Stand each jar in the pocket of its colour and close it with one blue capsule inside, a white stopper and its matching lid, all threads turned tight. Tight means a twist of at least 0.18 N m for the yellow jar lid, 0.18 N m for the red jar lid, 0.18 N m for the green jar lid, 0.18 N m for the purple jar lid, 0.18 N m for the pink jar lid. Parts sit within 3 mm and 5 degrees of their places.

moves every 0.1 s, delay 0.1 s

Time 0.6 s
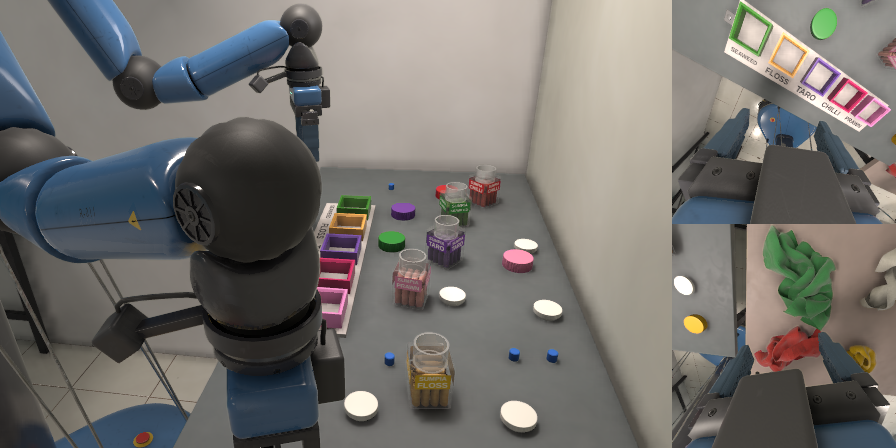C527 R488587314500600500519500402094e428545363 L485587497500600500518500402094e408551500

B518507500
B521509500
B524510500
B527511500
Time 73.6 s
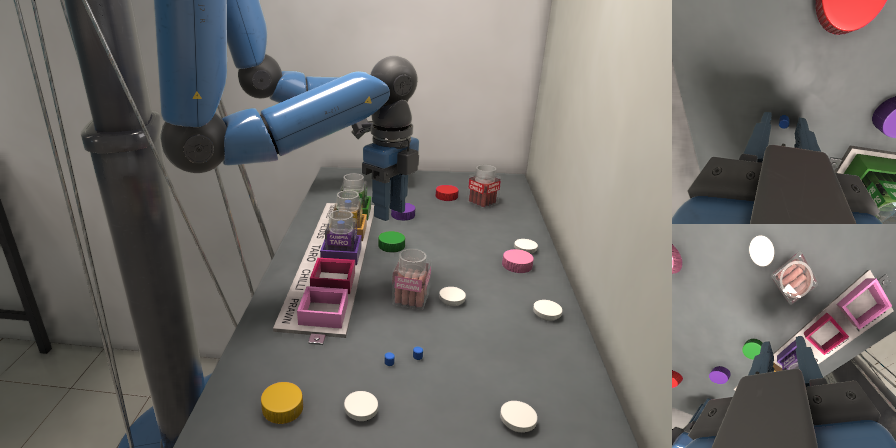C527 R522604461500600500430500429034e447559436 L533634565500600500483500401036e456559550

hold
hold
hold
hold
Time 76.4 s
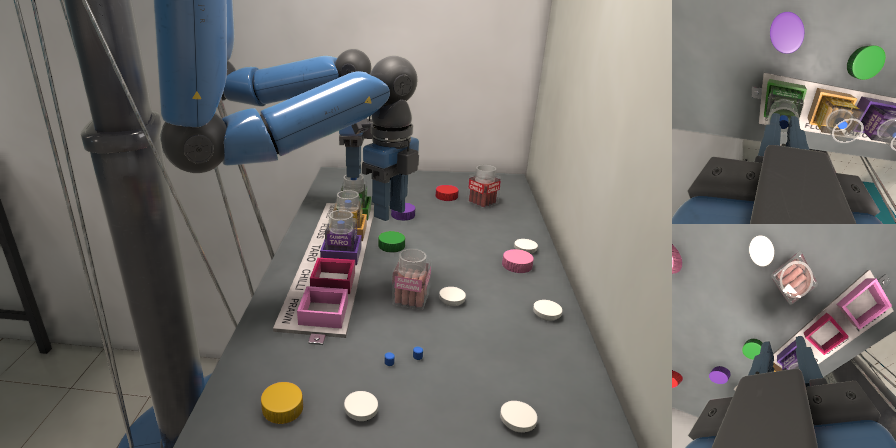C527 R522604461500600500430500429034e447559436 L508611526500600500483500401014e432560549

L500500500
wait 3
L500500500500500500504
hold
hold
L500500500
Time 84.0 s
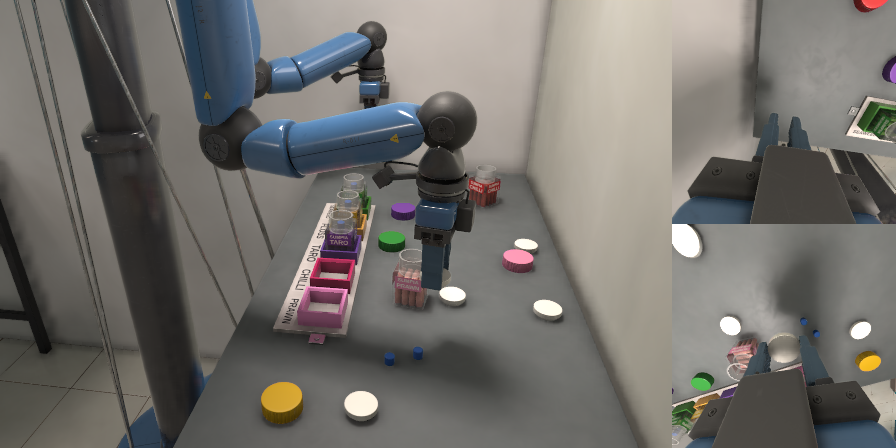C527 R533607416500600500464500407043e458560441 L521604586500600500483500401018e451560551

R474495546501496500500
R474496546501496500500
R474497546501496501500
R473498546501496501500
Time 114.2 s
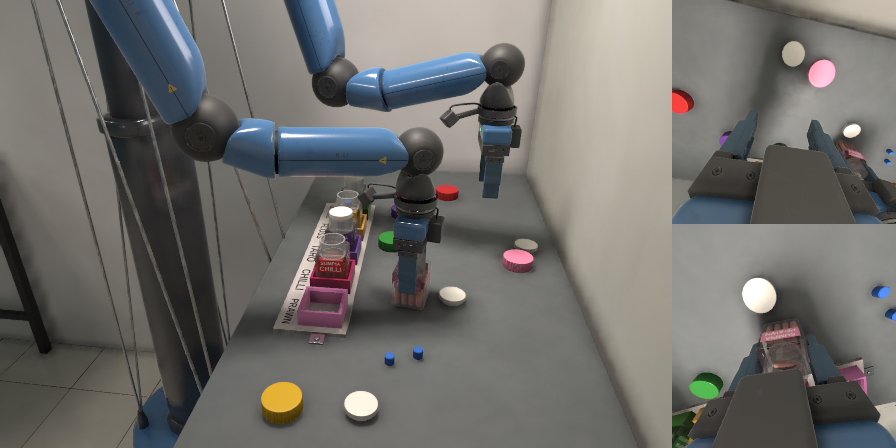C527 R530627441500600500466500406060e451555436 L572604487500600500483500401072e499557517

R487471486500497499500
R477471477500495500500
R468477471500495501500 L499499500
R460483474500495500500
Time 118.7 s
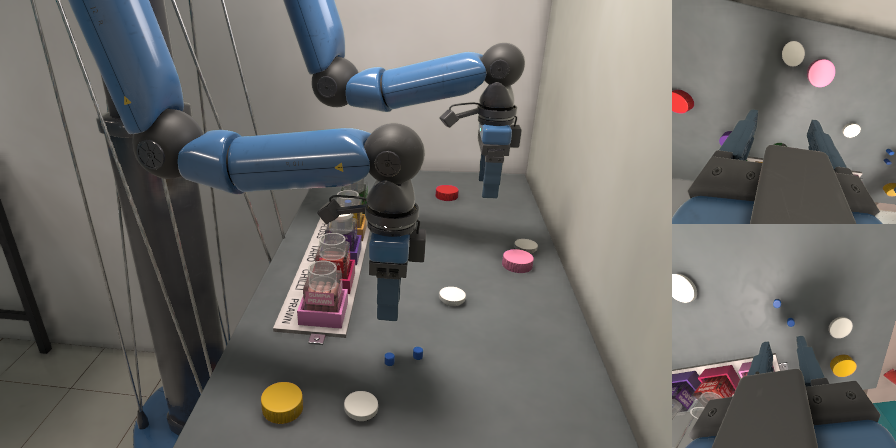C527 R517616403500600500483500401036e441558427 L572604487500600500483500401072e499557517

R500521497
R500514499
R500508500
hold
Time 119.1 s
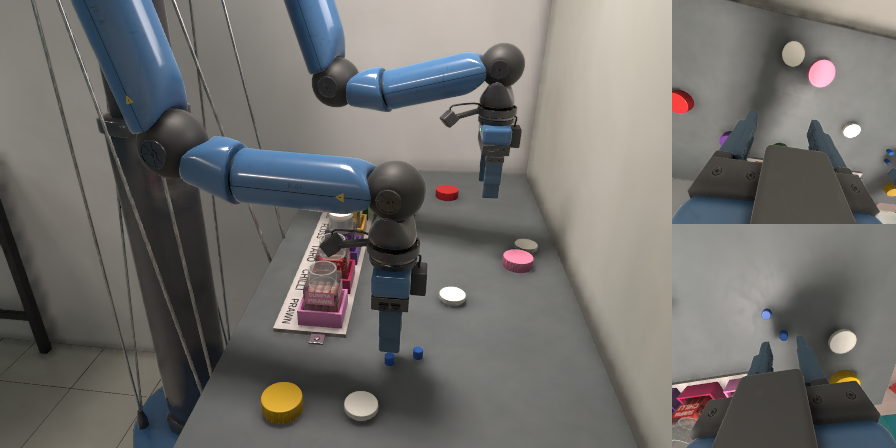C527 R517626401500600500483500401036e442558426 L572604487500600500483500401072e499557517

hold
hold
R499510501
R499520501
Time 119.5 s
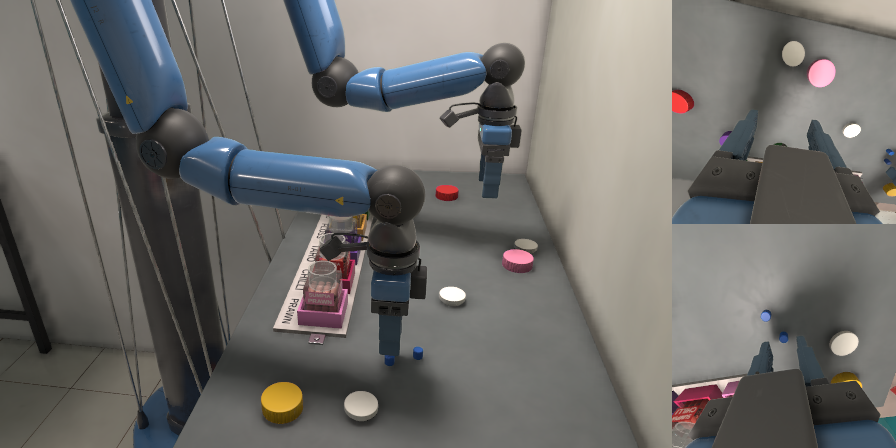C527 R517627401500600500483500401036e442558427 L572604487500600500483500401072e499557517

R500517500
R500509500
R500504500
hold
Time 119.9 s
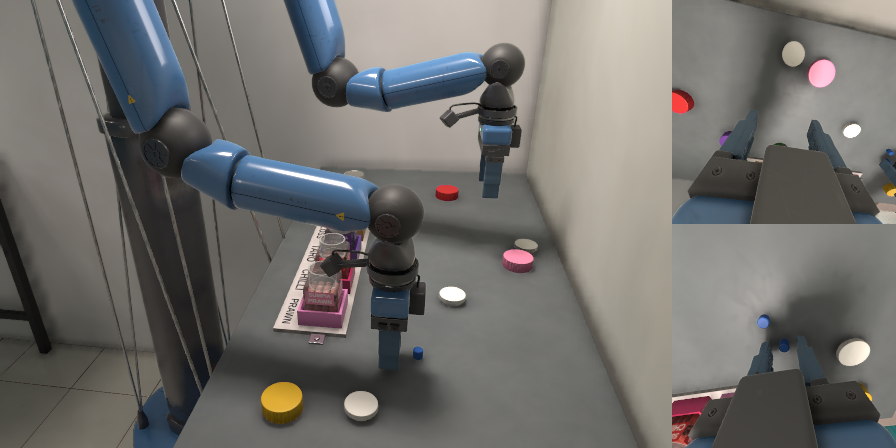C527 R517634401500600500483500401036e443557426 L572604487500600500483500401072e499557517

hold
R500499500500500500476
hold
hold
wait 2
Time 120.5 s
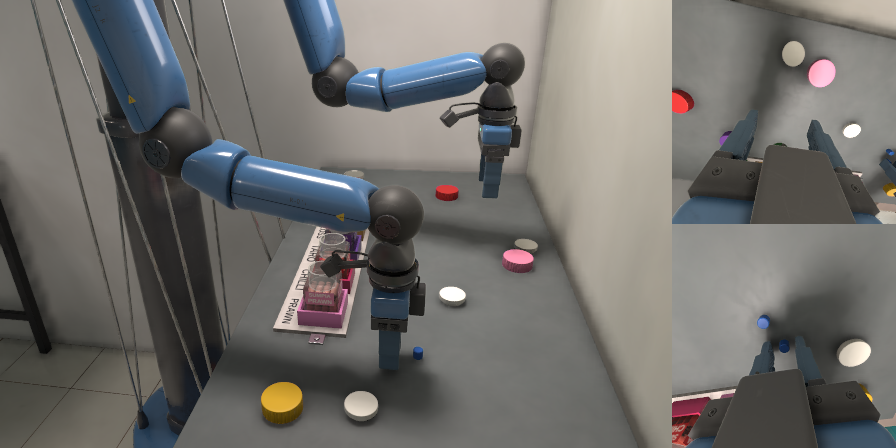C527 R517634401500600500483500401025e443557426 L572604487500600500483500401072e499557517

hold
hold
R499501500
R499502500500500500497
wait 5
R499498500
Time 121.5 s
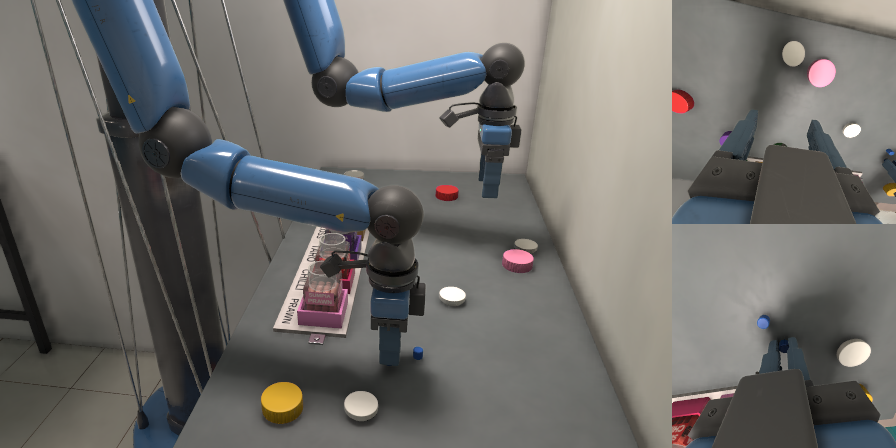C527 R517634401500600500483500401014e443557426 L572604487500600500483500401072e499557517

R499492501
R499480502
R496469504
R491462509
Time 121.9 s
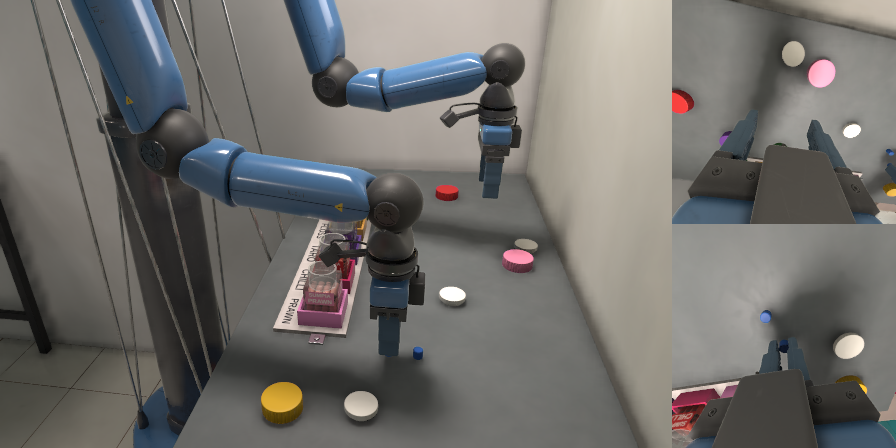C527 R516628402500600500483500401014e442558427 L572604487500600500483500401072e499557517

R486461515
R481464521
R477469525
R474476529
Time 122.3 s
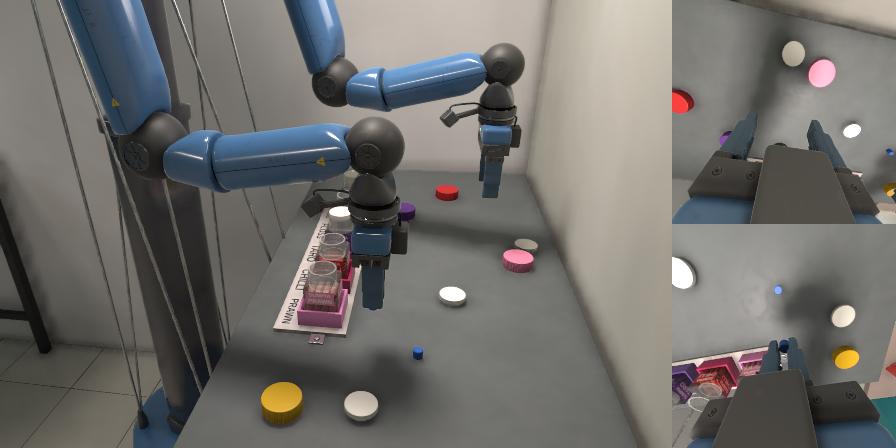C527 R510612409500600499483500401014e434559430 L572604487500600500483500401072e499557517

R471483531
R470491531
R472497530
R477503525
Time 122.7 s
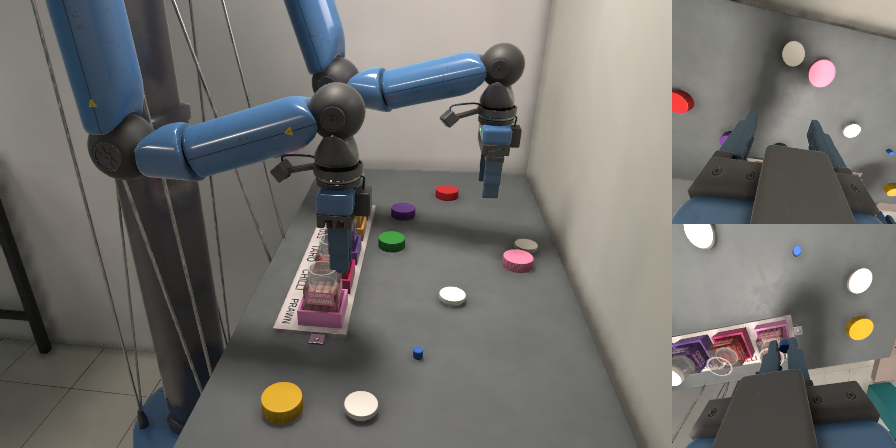C527 R498605423500600499483499401014e422560434 L572604487500600500483500401072e499557517

R482507519
R490512511
R497514503
R500510500
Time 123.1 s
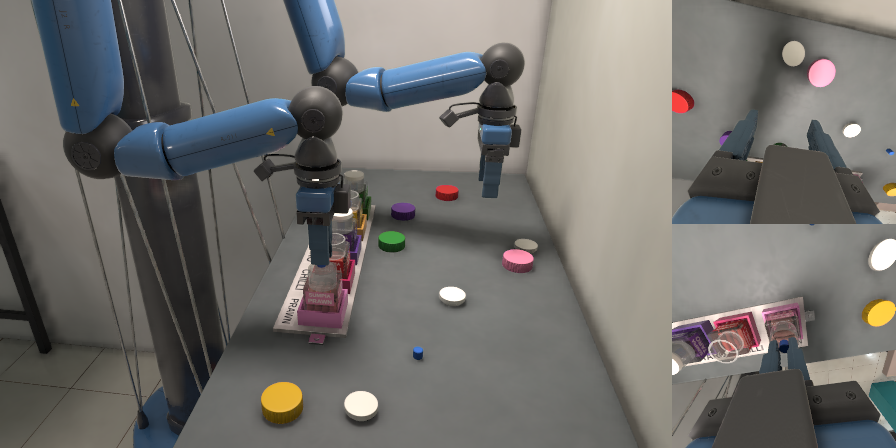C527 R492609430500600499483499401014e413560434 L572604487500600500483500401072e499557517

R500505500
hold
hold
hold
R500500500
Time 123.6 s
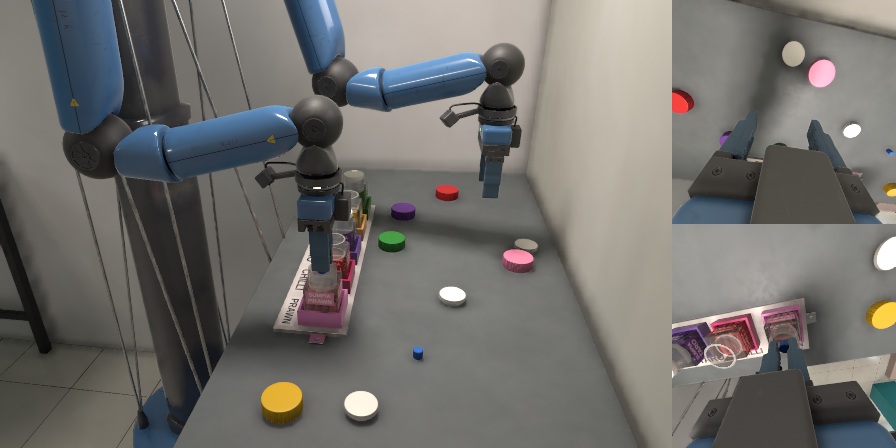C527 R492611430500600500483500401014e413560434 L572604487500600500483500401072e499557517

R500501500500500500503
hold
R500501500
hold
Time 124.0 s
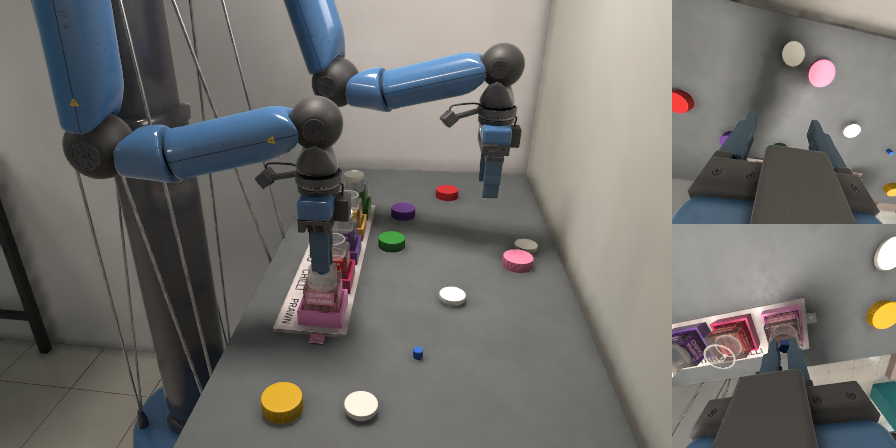C527 R492611430500600500483500401014e413560434 L572604487500600500483500401072e499557517

hold
hold
hold
hold
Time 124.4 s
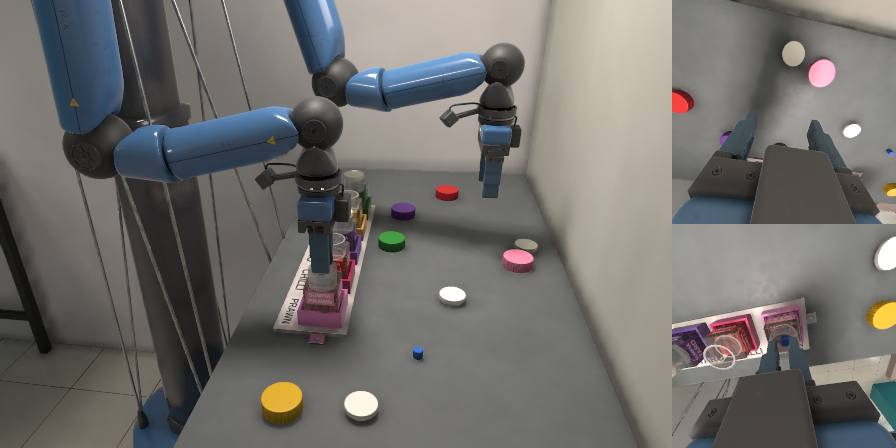C527 R492612430500600500483500401017e413560434 L572604487500600500483500401072e499557517

R500496500
R500493500
R500495500
hold
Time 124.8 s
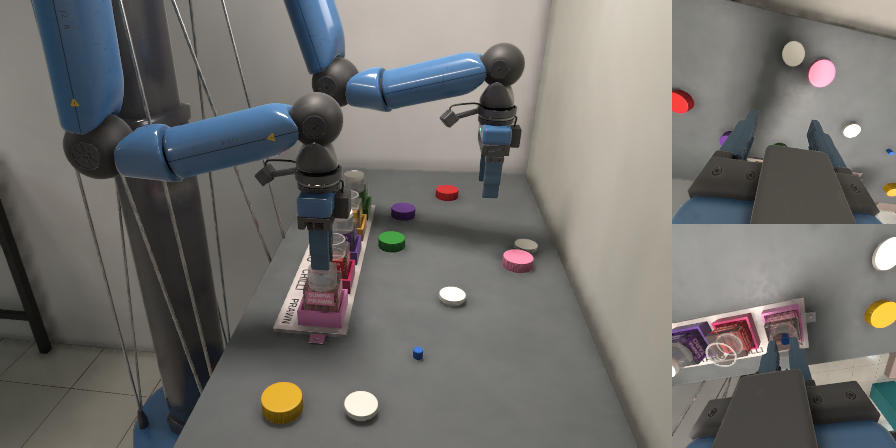C527 R492610430500600500483500401017e413560434 L572604487500600500483500401072e499557517

hold
R500500500500500500517
hold
hold
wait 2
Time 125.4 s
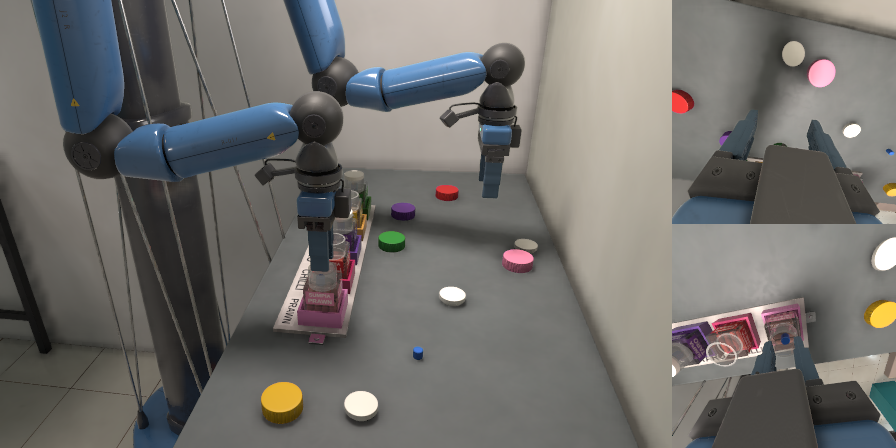C527 R492610430500600500483500401034e413560434 L572604487500600500483500401072e499557517

hold
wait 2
R501500497501492496500
R501500493502485492500
R501500492502482491500
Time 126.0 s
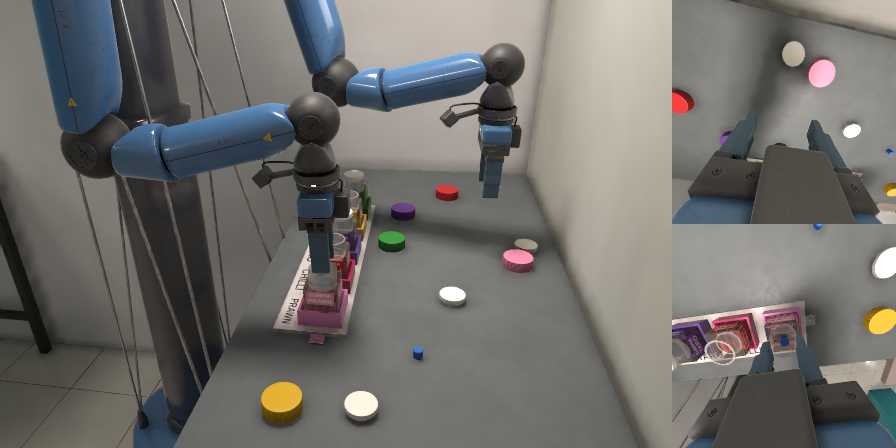C527 R492610429504600501491501400034e412560434 L572604487500600500483500401072e499557517

R501499492501482491500
R501499492500483491500
R501500492499484491500
R502502495500490494500
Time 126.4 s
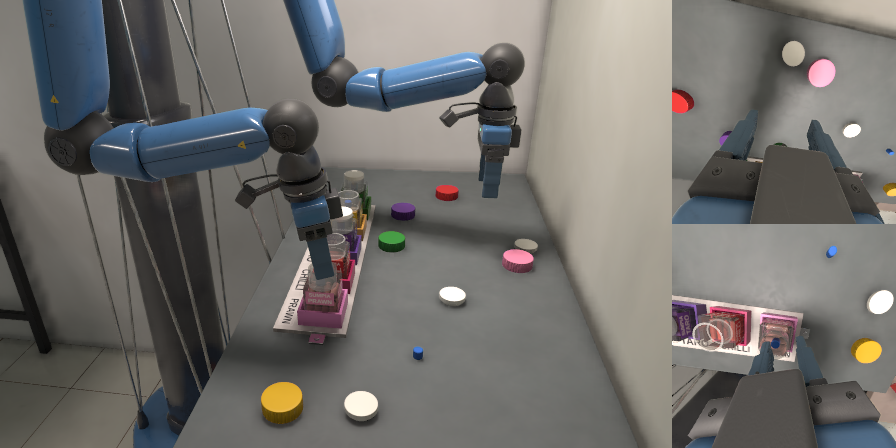C527 R493610425517598505518501402034e405559436 L572604487500600500483500401072e499557517

R501505499
R500509500
R500512500
R500510500
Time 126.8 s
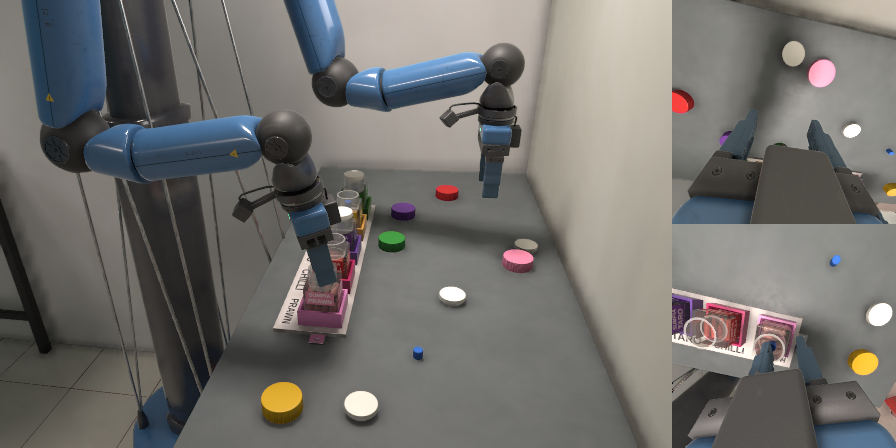C527 R493613424520598506524501403034e403559437 L572604487500600500483500401072e499557517

R500506500
hold
R500501500
R501500501
R502500501
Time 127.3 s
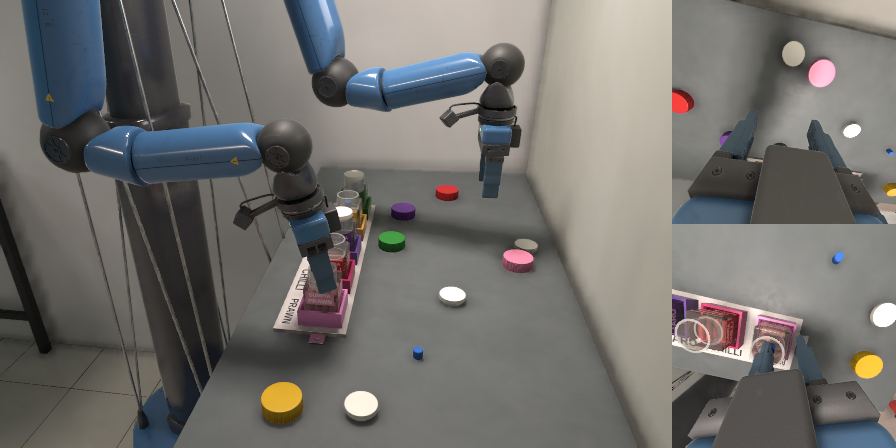C527 R493615424520598506524501403034e403559437 L572604487500600500483500401072e499557517

R503500501
hold
R501500500
hold
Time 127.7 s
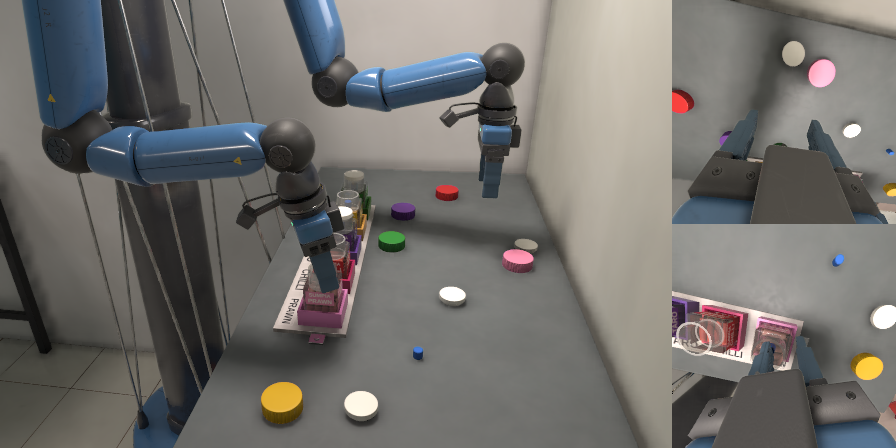C527 R494615425520598506524501403034e404559437 L572604487500600500483500401072e499557517

R500497500
R500494500
R500488500
R499485502499500501500
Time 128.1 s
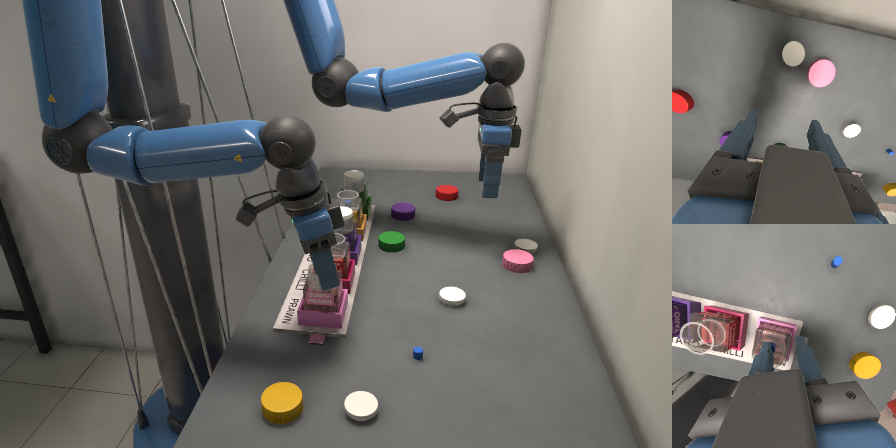C527 R494613425520598506524501403034e404559437 L572604487500600500483500401072e499557517

R497489510498500505500
R494496518497500510500
R495500513496500513500
R497500504497500513500
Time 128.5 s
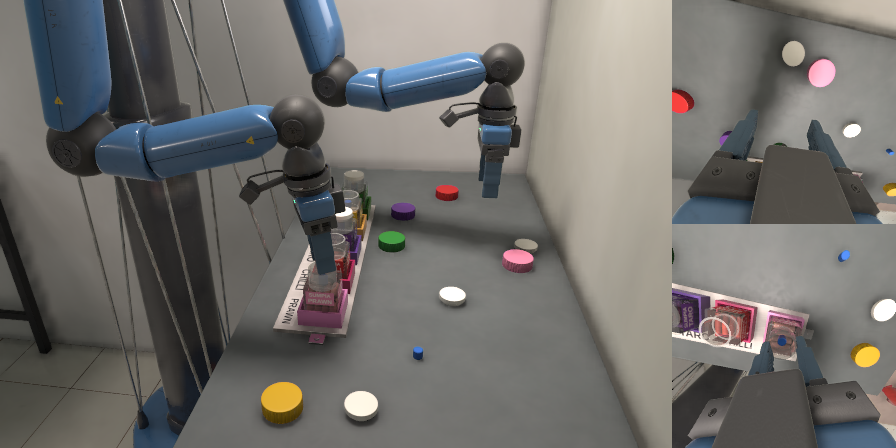C527 R493610430510599502524500403034e407559435 L572604487500600500483500401072e499557517

R498500500498500508500
hold
hold
hold
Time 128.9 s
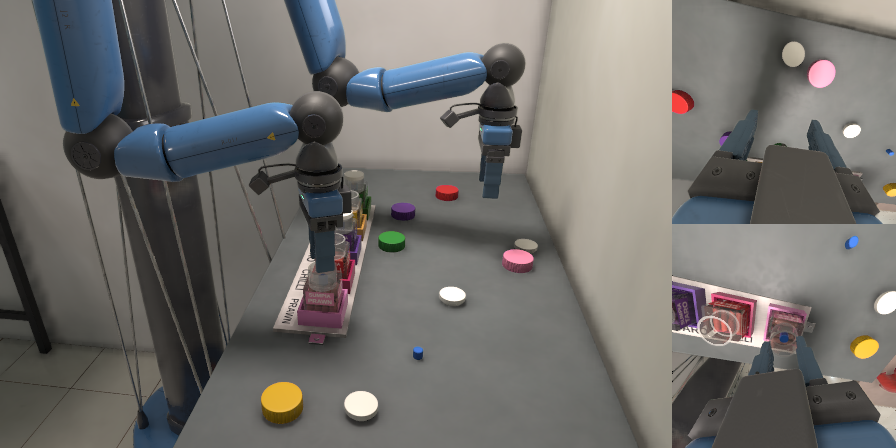C527 R492610430500600500524500403034e412560434 L572604487500600500483500401072e499557517

hold
R504495489501500500530
R508492476
R511494463500501500500
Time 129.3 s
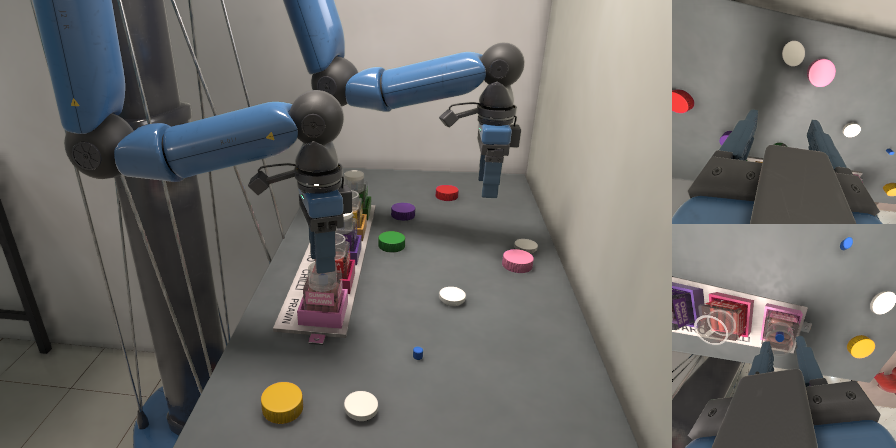C527 R493608426500600501524501403034e413560434 L572604487500600500483500401072e499557517

R514498453
R515502448499501500500
R516506447499502500500
R516510448
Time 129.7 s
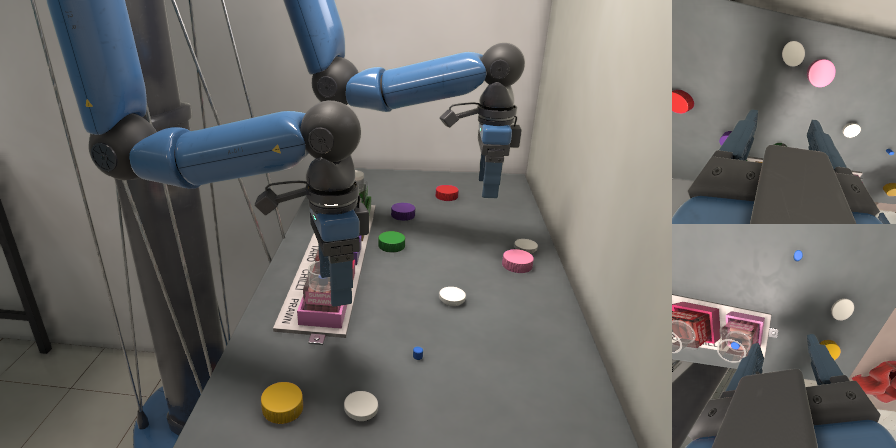C527 R498608406500600501522501402064e422560433 L572604487500600500483500401072e499557517

R515514450499501500500
R513520454499501500500
R512524460499501500500
R508527472500501500500
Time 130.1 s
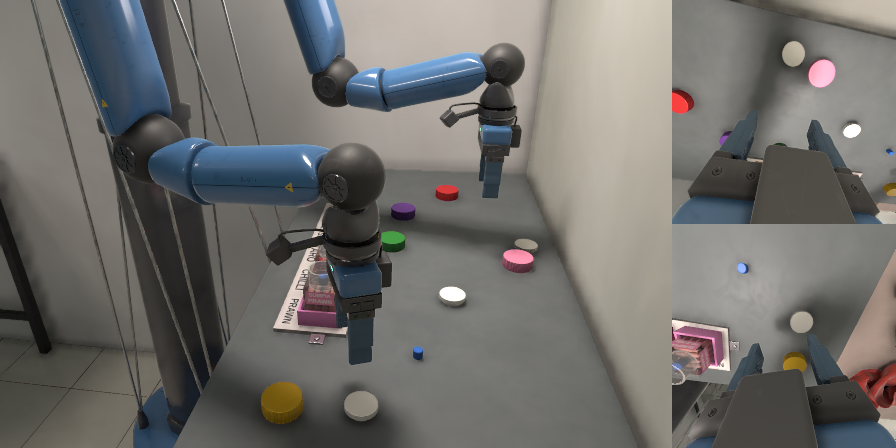C527 R504616385500600501520501402064e434559426 L572604487500600500483500401072e499557517

R505527484500501500500
R502521493499501500500
R501513498
R500507501
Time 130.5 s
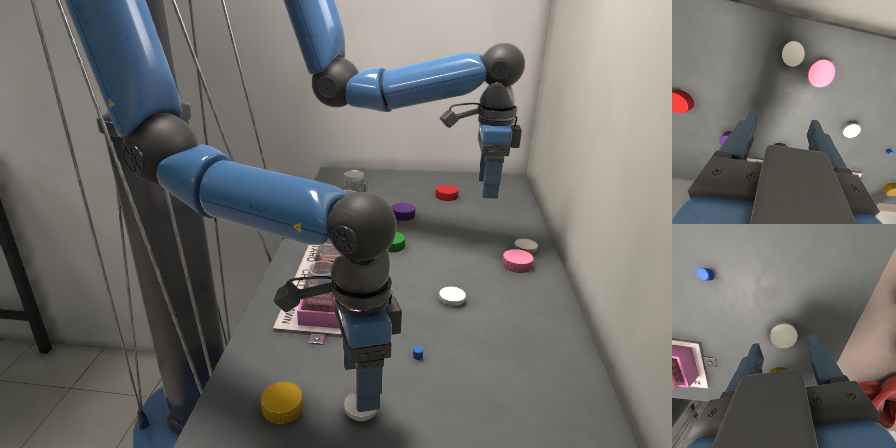C527 R505626378499600501519501402064e439558421 L572604487500600500483500401072e499557517

R500503501
hold
hold
hold
R499511500
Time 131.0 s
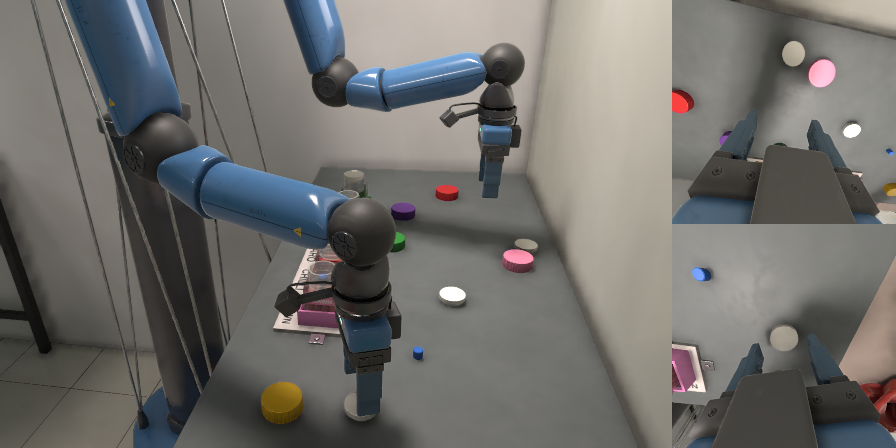C527 R505627378500600500519500402064e439558421 L572604487500600500483500401072e499557517

R499520501
R499517500
R500510500
hold
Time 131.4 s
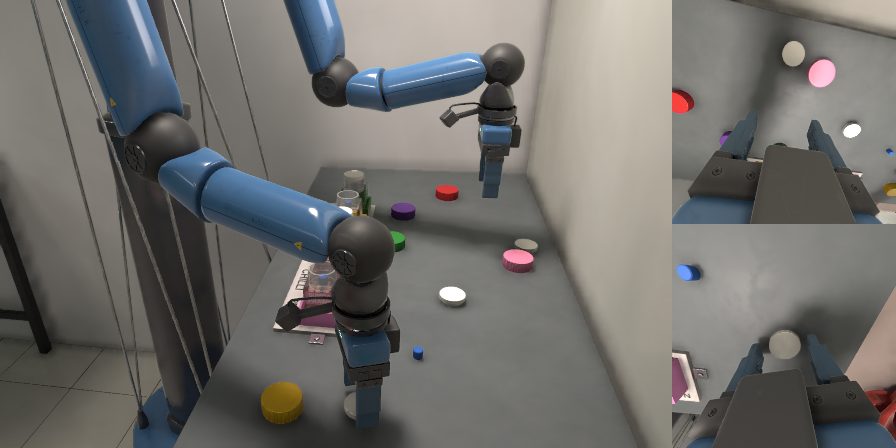C527 R505634378499600500519501402064e440557421 L572604487500600500483500401072e499557517

hold
R500499500500500500466
hold
hold
hold
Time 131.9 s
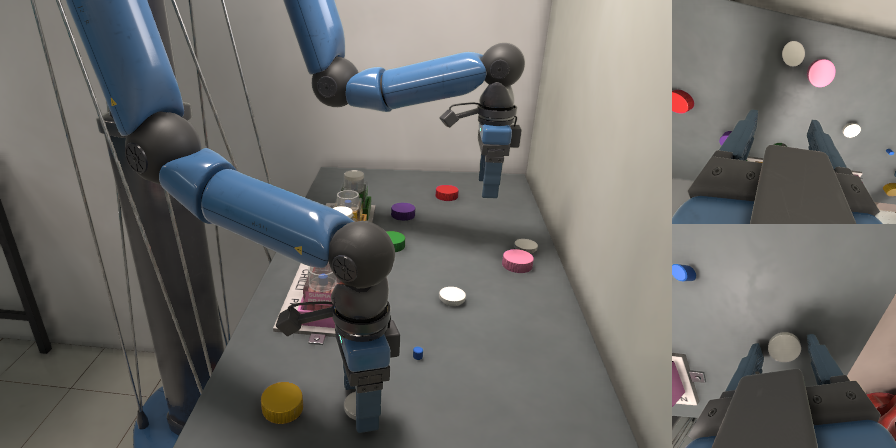C527 R505635378499600500519500402064e440557421 L572604487500600500483500401072e499557517

hold
hold
hold
hold
R500496500
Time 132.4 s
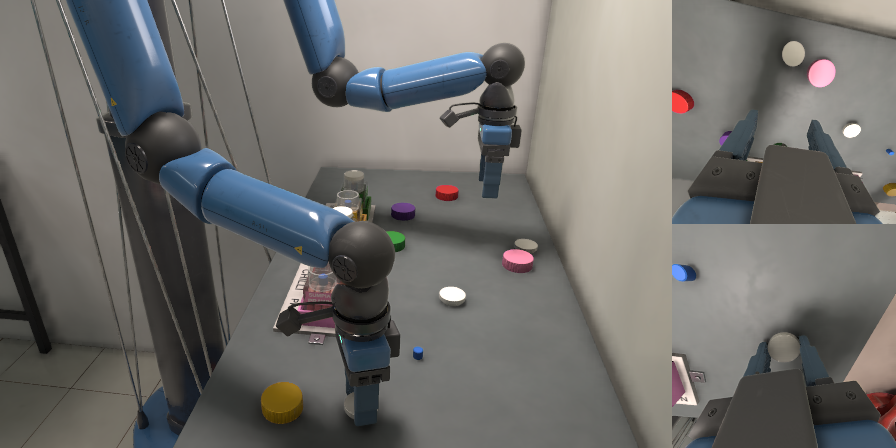C527 R505635378499600500519501402043e440557421 L572604487500600500483500401072e499557517

R500490501
R499479504500502500500
R497468508500504500500
R495461515500505500500
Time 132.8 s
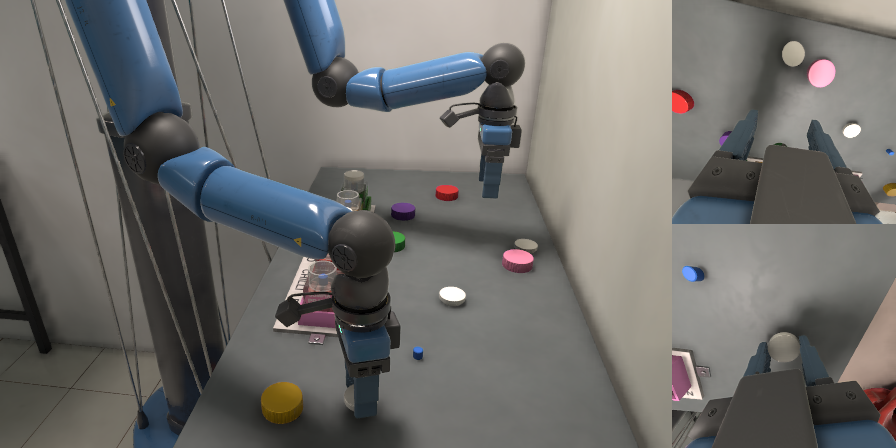C527 R505630379500600500517500402043e439558422 L572604487500600500483500401072e499557517

R493460524500507500500
R491464532500507500500
R489470537501507500500
R488477541501508501500
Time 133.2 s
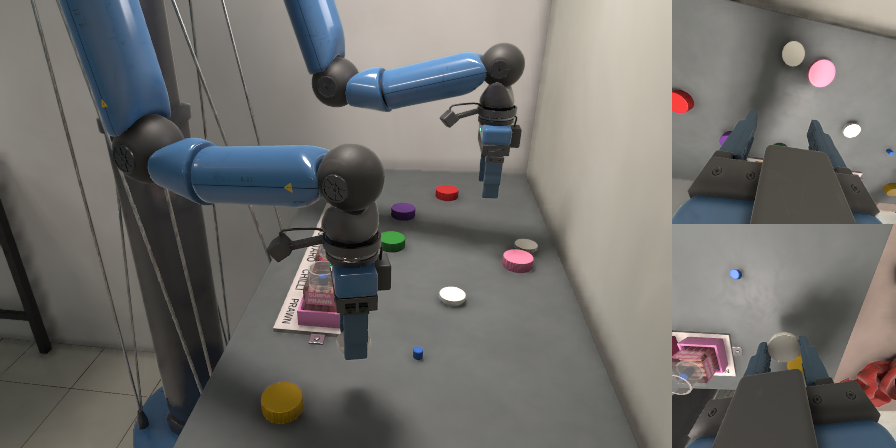C527 R503613389500600500508500400043e432559427 L572604487500600500483500401072e499557517

R487482544501508501500
R486487546501507500500
R486492547500507500500
R486497546500507500500
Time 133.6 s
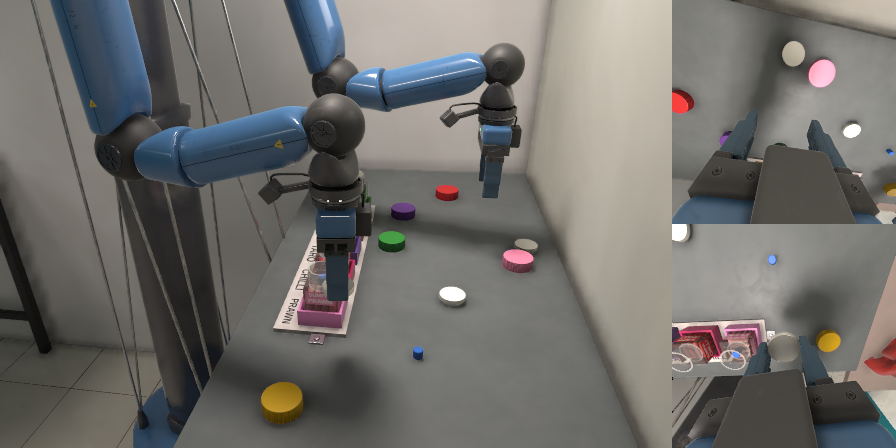C527 R498605407500600500497500400043e423560433 L572604487500600500483500401072e499557517

R487500543501507500500
R489504536501506500500
R492507528501505500500
R495510516
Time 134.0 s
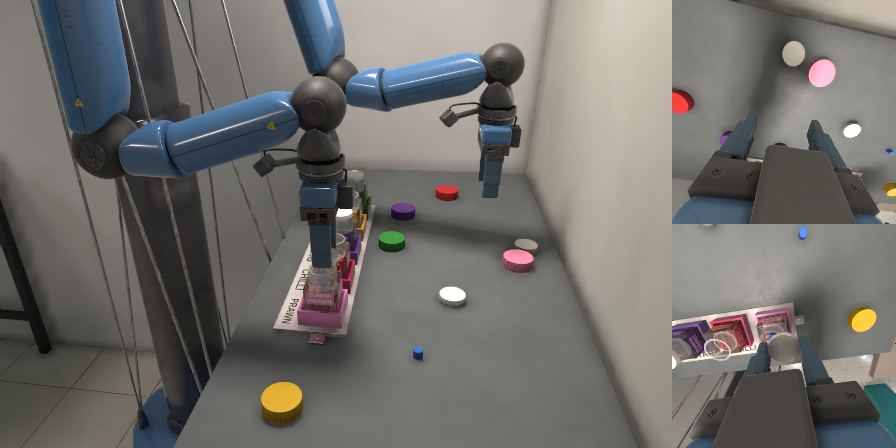C527 R493604426500600499486499401043e415560434 L572604487500600500483500401072e499557517

R499511505
R500508500
hold
R500501500
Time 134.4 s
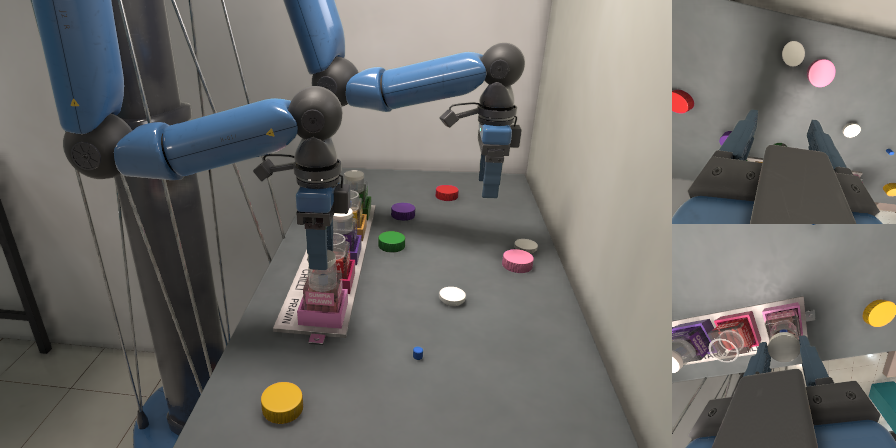C527 R492608430500600500484500401043e413560434 L572604487500600500483500401072e499557517

hold
hold
hold
R500502500
R500506500
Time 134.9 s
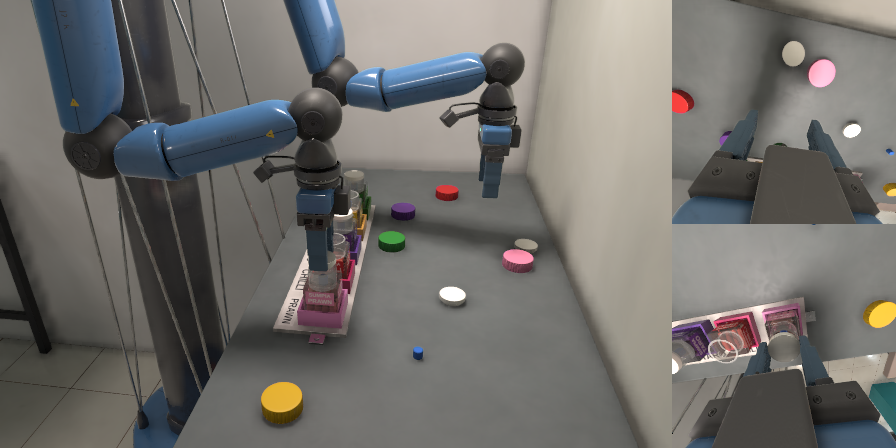C527 R492609430500600500484500401043e413560434 L572604487500600500483500401072e499557517

R499508500
R499508500
R500508500
R500508500
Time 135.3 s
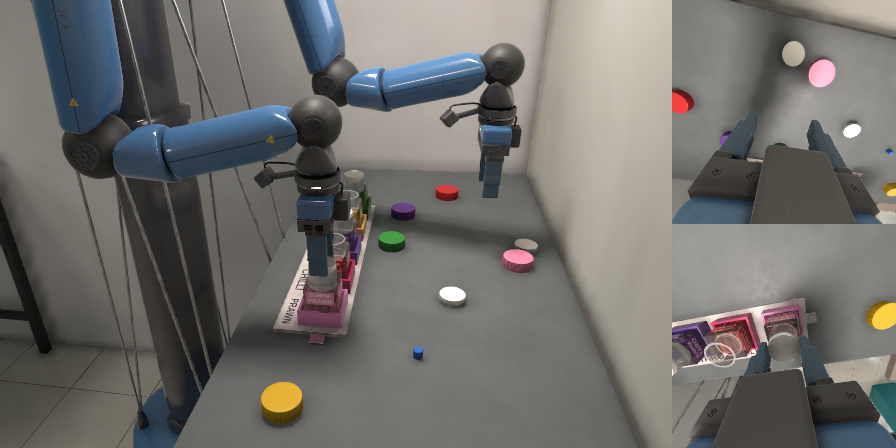C527 R492611430500600500484500401043e412560434 L572604487500600500483500401072e499557517

R500507500
hold
hold
R499504500
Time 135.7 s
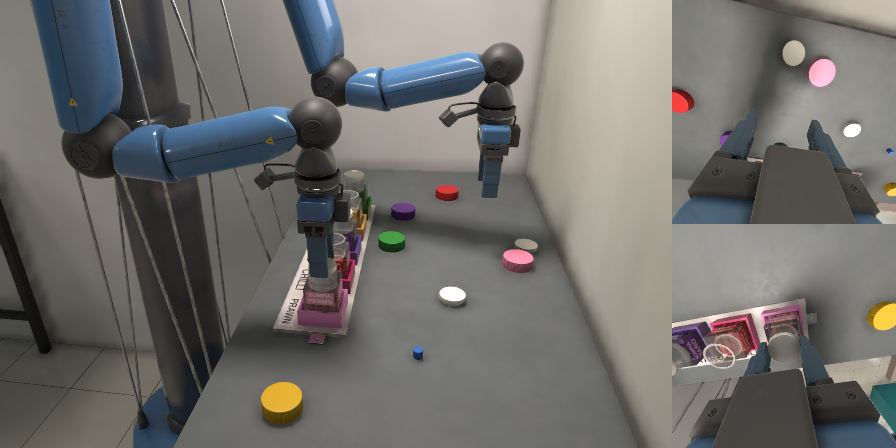C527 R492612430501600500484500401043e412560434 L572604487500600500483500401072e499557517

R499501500500501501517
R500500500
hold
hold
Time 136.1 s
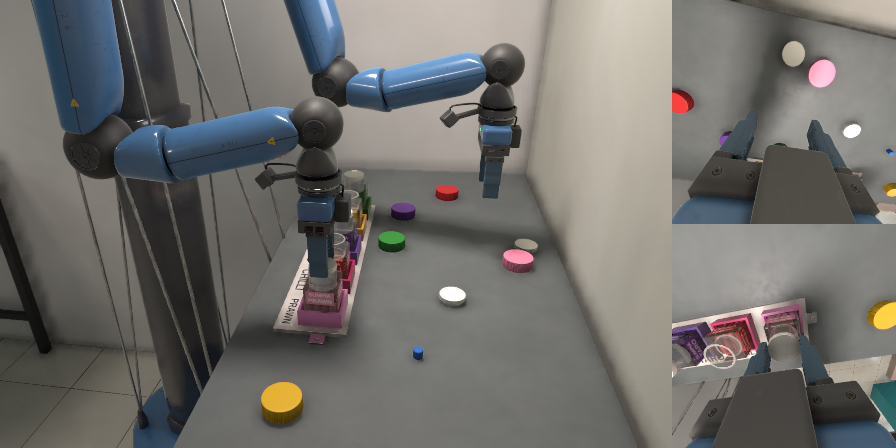C527 R492612430500600501483500401043e413560434 L572604487500600500483500401072e499557517

R499500500
hold
hold
hold
R500495500
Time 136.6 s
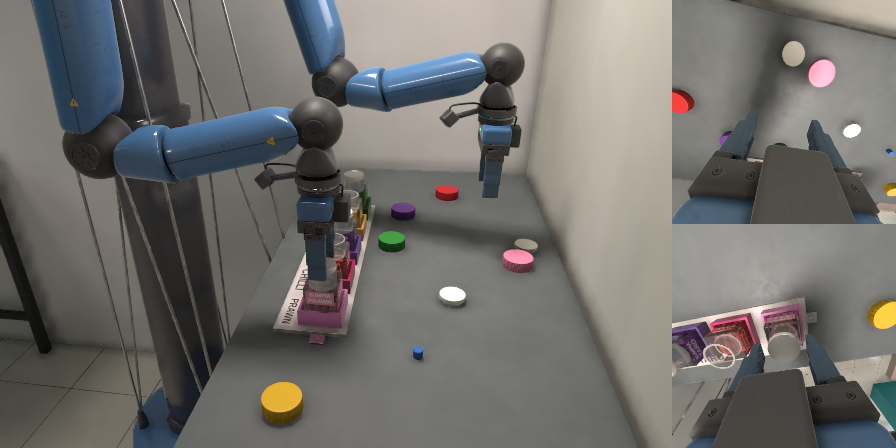C527 R492612430500600500483500401060e412560434 L572604487500600500483500401072e499557517

R502490499500500500476
R512489492
R523491485
R532496479
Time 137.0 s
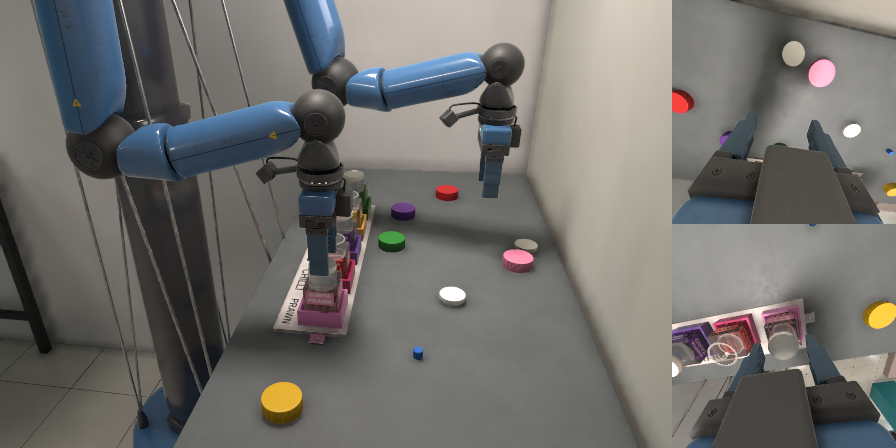C527 R494608428500600500483500401060e415560434 L572604487500600500483500401072e499557517

R536500476
R537503475
R537507476
R536511477
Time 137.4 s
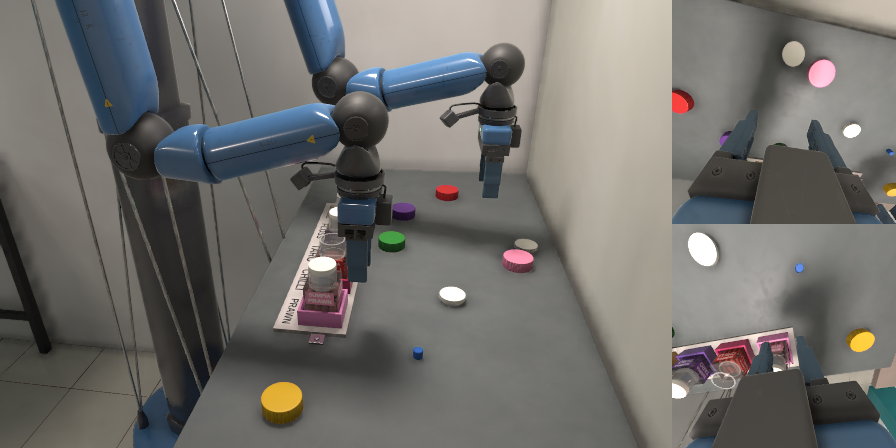C527 R508608418499600501483501401036e431560432 L572604487500600500483500401072e499557517

R533515478
R529520480
R525523483
R517524489
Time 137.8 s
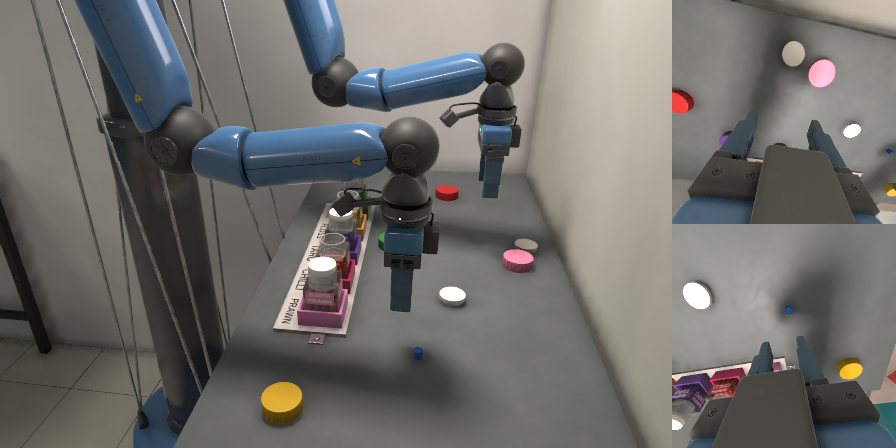C527 R523615408499600501483501401036e446557427 L572604487500600500483500401072e499557517

R509523494
R503519498
R500513500
R500507500
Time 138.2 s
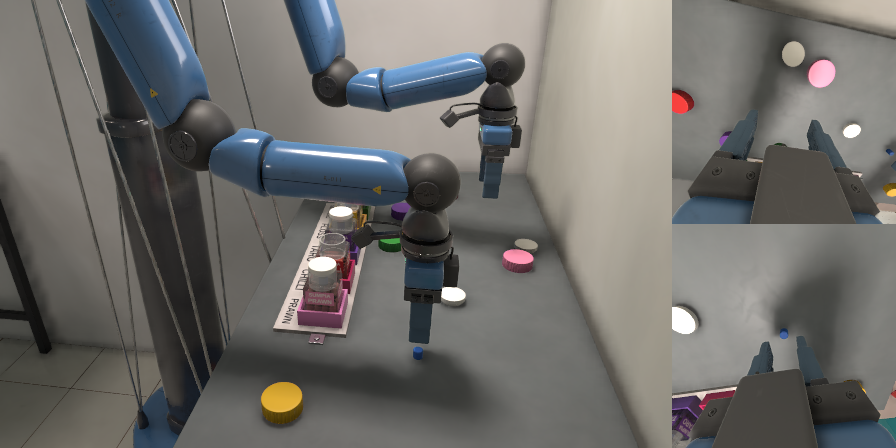C527 R528625404499600501483500401036e452554425 L572604487500600500483500401072e499557517

hold
R500501500
hold
hold
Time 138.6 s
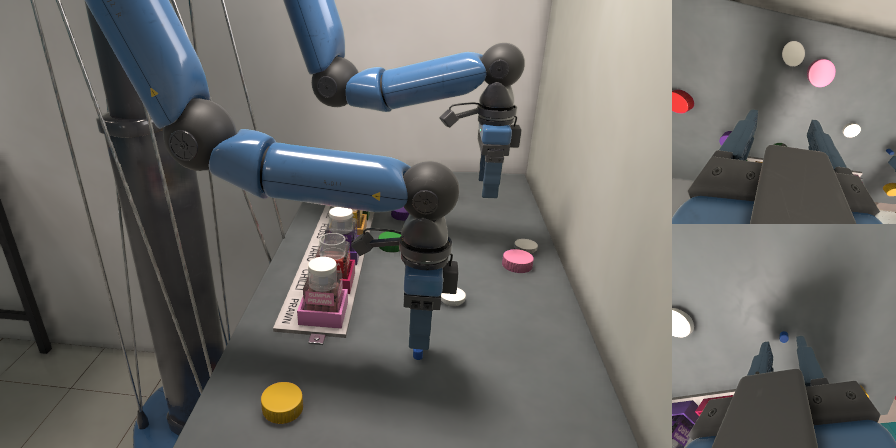C527 R528627404500600500483500401036e452554425 L572604487500600500483500401072e499557517

hold
R499509500
R499517501
R500515501
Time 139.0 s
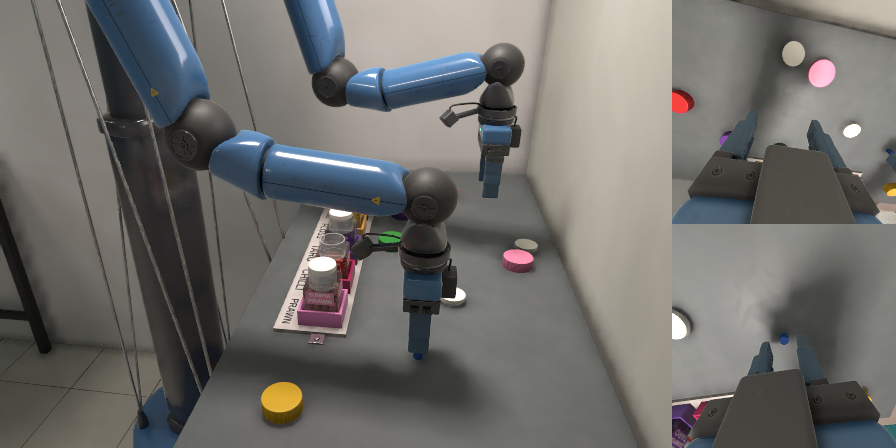C527 R527630404499600500483500401036e452554425 L572604487500600500483500401072e499557517

R500509500
hold
hold
R500500500500500500476
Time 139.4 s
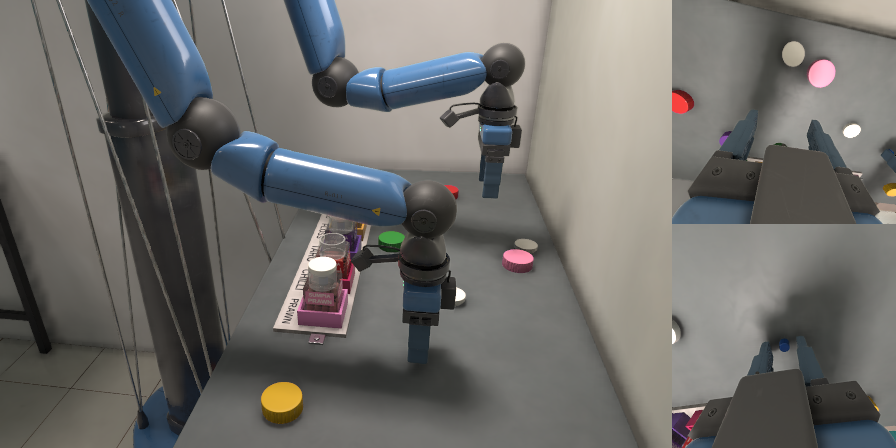C527 R528633404500600500483500401036e453554425 L572604487500600500483500401072e499557517

hold
hold
hold
hold
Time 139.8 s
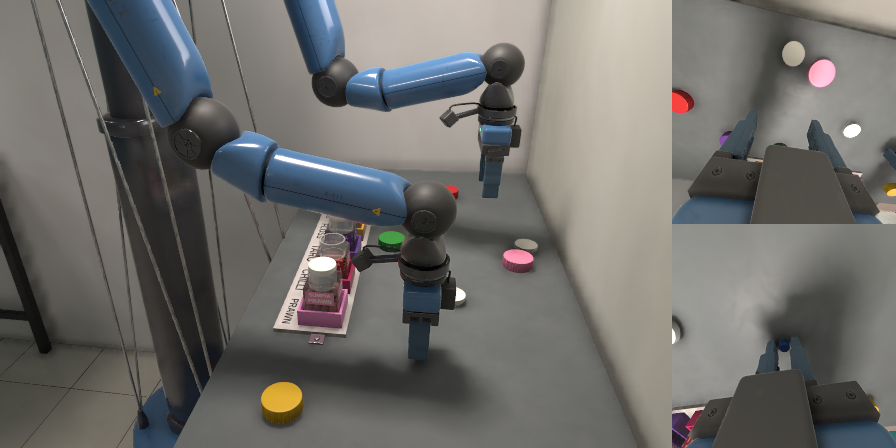C527 R528634404499600500483500401015e454554425 L572604487500600500483500401072e499557517

hold
hold
R499500500500500500497
R500501500
R500501500
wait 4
R500497500
R499492501
